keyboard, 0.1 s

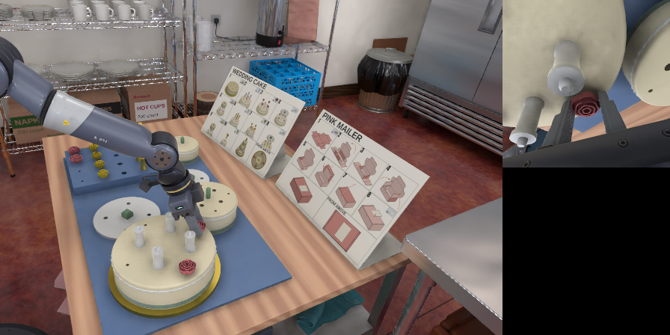R -79 622 699, 35 94 2, -6 0 100, 35. Base. Camera 1502, 5 53 84, 100 -9 0

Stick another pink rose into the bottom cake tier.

> z11
